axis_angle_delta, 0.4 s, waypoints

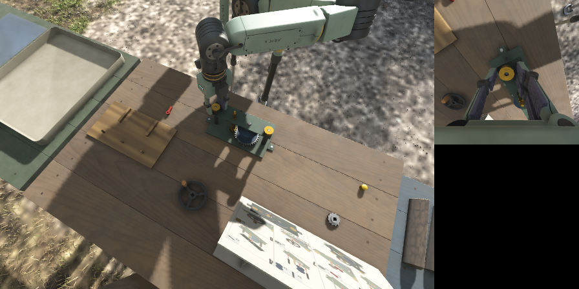R 616 -18 936, 0 0 -100, -78 62 0, 38. Base. Camera 989 116 1496, -39 -14 -91, -29 96 -2

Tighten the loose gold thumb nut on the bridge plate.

position: 0.0 0.0 0.0; rotation: 0.00 0.00 1.00 54.3
base: 0.0 0.0 0.0
